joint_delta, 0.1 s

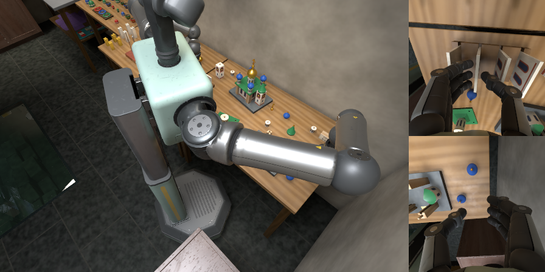R joints 105 49 -125 100 -65 6 -152, 524 -320 972, 0 0 -100, 36 -93 0, 39, tips 0 -29 145, 23 27 147, 0 28 147, -23 28 146. L joints 89 98 -122 122 -65 -13 -48, 252 466 888, -7 -3 -100, 93 37 -8, 15, tips 0 17 145, 23 -15 147, 0 -16 147, -23 -15 147. Torso joints 835. Base. Camera -33 -574 1865, 16 54 -82, 93 -36 -5

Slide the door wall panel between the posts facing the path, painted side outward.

R500500500500500500500501t500499500i500500500m500500500r500500500 L497498498497506499497491t500495500i500505500m500505500r500505500 B500500500
